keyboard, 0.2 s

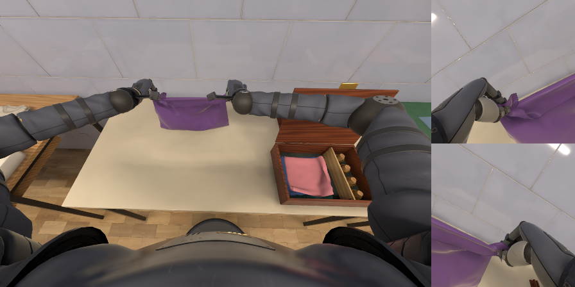R 56 460 541, -13 90 42, 8 -41 91, 0, tips 13 43 124, 20 51 126, 2 46 125, -13 47 121, -27 49 109. L -261 459 545, 14 90 42, 5 41 -91, 0, tips 15 -41 125, 21 -50 126, 5 -50 125, -13 -47 122, -27 -49 110. Base. Head 0 57. Camera 709, 0 84 54, 100 0 0

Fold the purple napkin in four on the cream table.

R> f18 s23 k1 L> d1 f20 s22 k1
